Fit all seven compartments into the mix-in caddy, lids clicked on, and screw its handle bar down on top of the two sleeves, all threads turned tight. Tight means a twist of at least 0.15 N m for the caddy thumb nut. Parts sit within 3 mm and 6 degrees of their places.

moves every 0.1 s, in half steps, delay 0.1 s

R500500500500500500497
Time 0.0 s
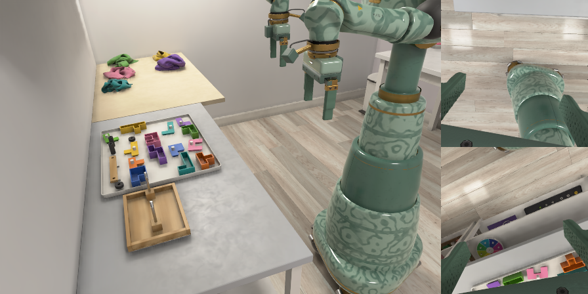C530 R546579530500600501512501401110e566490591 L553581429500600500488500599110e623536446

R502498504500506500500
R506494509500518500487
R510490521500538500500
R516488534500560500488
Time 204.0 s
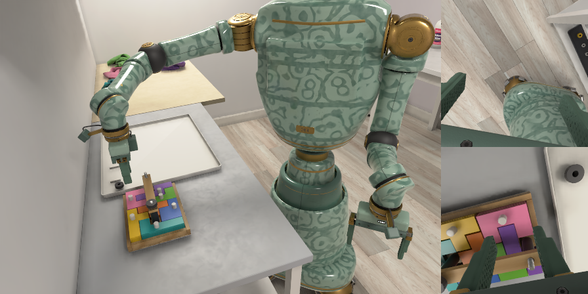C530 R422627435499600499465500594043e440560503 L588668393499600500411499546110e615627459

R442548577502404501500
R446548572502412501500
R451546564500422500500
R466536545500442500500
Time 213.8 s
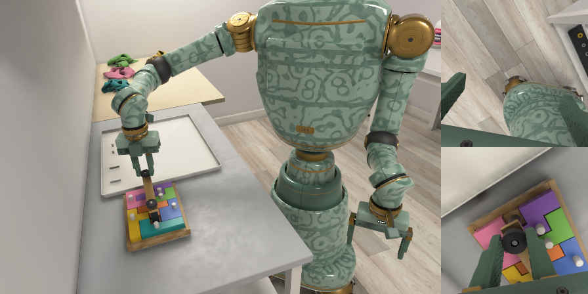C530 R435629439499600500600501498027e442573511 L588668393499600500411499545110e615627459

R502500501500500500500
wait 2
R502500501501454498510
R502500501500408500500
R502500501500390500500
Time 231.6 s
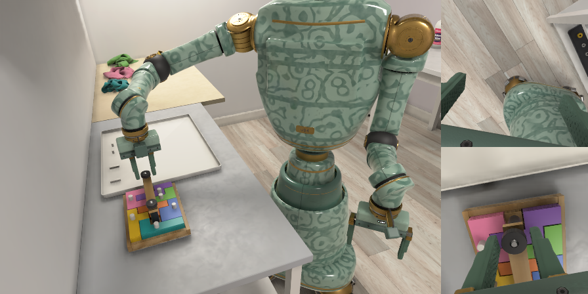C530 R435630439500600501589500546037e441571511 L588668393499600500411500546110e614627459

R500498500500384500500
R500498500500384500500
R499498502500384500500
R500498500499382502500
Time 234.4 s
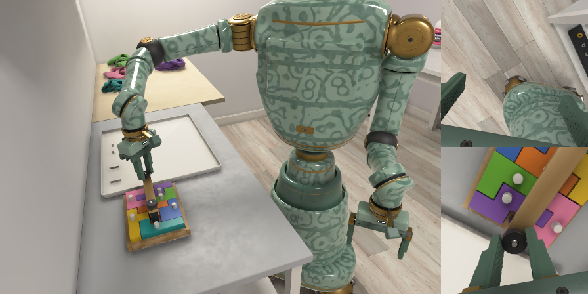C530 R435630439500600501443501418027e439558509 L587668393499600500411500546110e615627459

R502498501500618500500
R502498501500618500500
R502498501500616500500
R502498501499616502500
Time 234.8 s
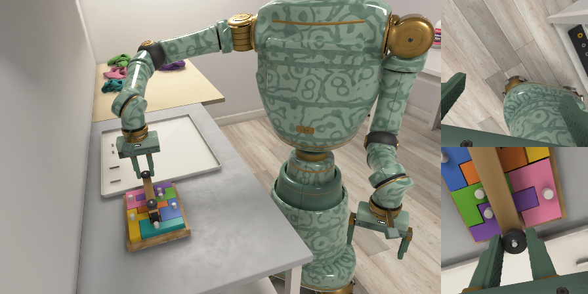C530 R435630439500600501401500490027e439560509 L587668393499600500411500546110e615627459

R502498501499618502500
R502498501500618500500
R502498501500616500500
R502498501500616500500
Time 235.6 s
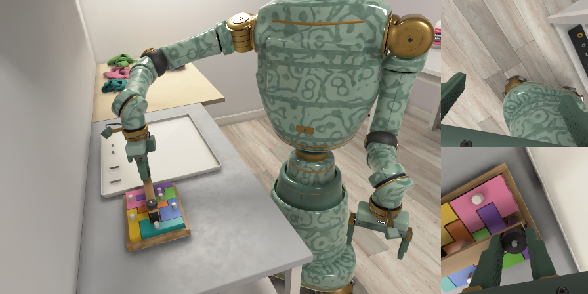C530 R435630439500600500504500600027e440567510 L587668393499600500411500546110e615627459

R502498501500616500500
R502498501498616499500
R502498501500500500500
hold
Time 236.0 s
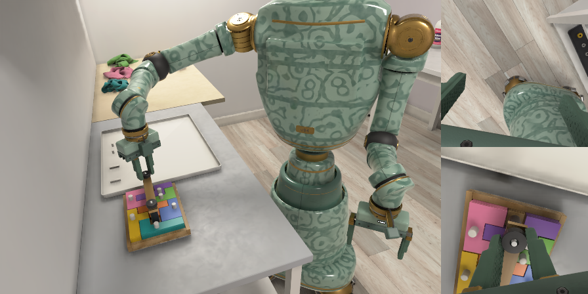C530 R435630439500600500577500563027e441570511 L588668393499600500411499545110e615627459

hold
hold
hold
R499498502500500500492
R499498502500510500500
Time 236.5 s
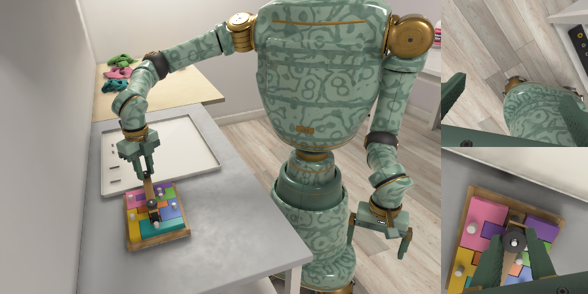C530 R435630439499600501563500578027e441569510 L588668393499600500411500546110e615627459

R499498502500520500500
R502498501500526500504
R502498501500526500500
R502498501500522500500
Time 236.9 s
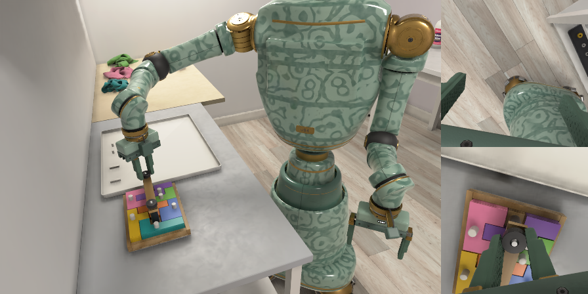C530 R435630439499600501571500570026e441570510 L588668393499600500411500546110e615627459

R502498501500516500500
R502498501500512500500
R502498501500510500500
R502498501500510500500
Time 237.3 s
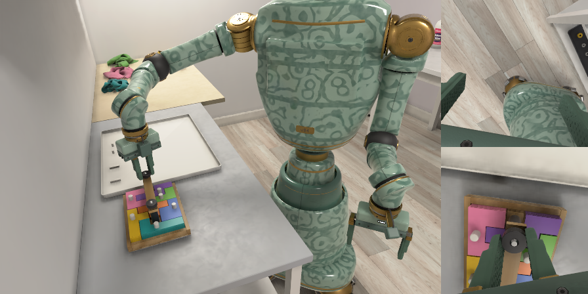C530 R435630439499600501578500562026e441570510 L587668393499600500411500546110e615627459

R502498501500510500500
R501498503500508500500
hold
hold
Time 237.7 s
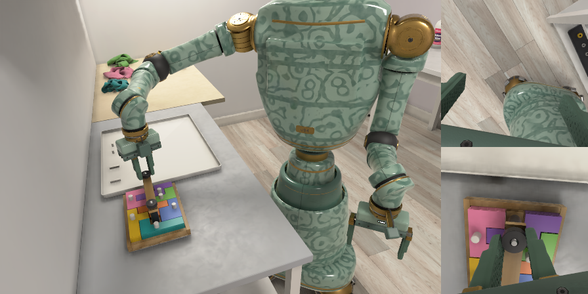C530 R435630439499600501581500558027e441570510 L587668393499600500411499546110e615627459

R501498503500502500513
hold
hold
R500500500
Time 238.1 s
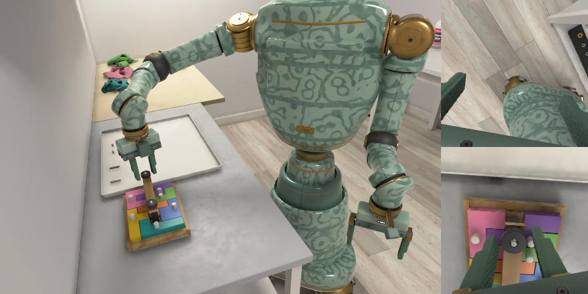C530 R435630439499600501582500557040e441570511 L588668393499600500411499546110e615627459

hold
hold
hold
R500480500
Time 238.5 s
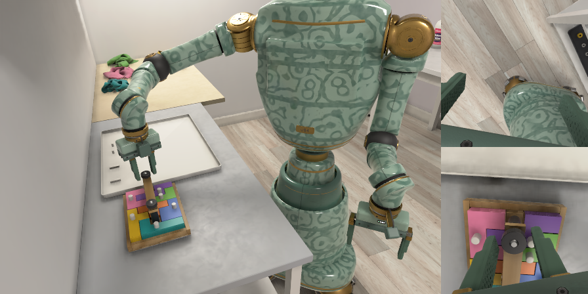C530 R435630439499600501582500557040e441570511 L588668393499600500411500546110e615627459

R504460501
R516446505
R531444511
R553446518
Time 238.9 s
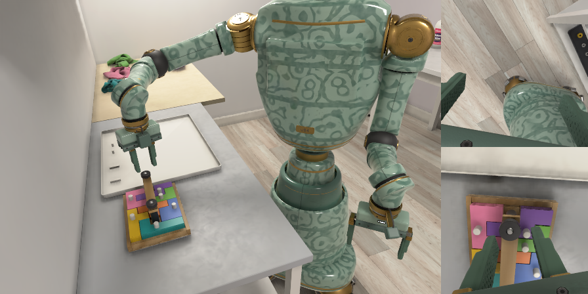C530 R437622440499600500582500557040e440567511 L588668393499600500411500546110e615627459

R573450524
R582456525
R580460524
R559468520
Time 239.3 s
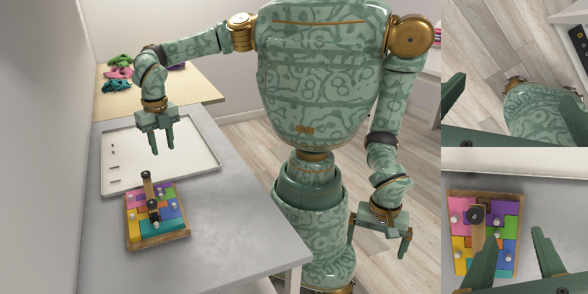C530 R452612444499600500582501557040e439564514 L588668393499600500411499546110e615627459

R539478514
R519488508
hold
hold
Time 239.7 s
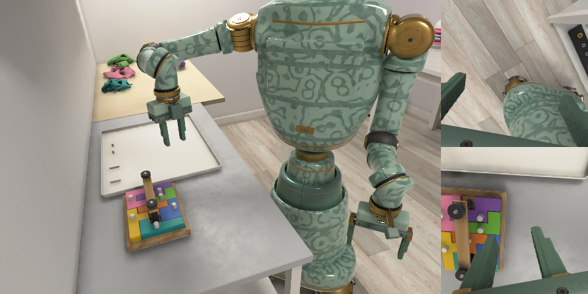C530 R459608447499600501582500557040e439563515 L588668393499600500411500546110e615627459

hold
hold
hold
hold
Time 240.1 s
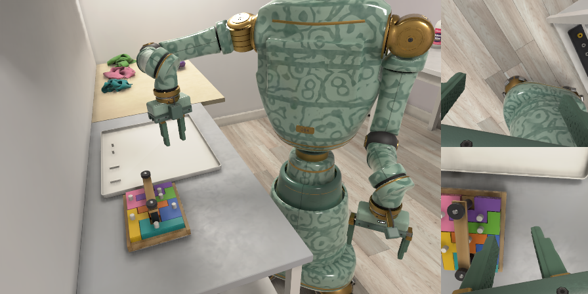C530 R459608447500600501582500557040e439563515 L588668393499600500411499546110e615627459

hold
hold
hold
hold
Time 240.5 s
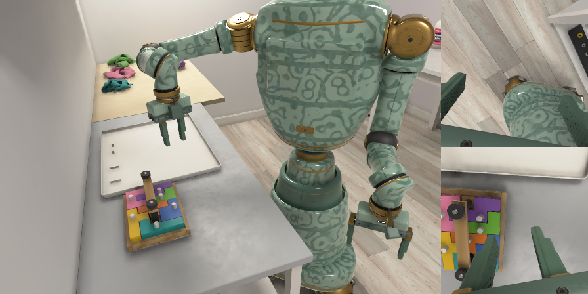C530 R459608447500600501582500557040e439563515 L588668393499600500411499546110e615627459

done
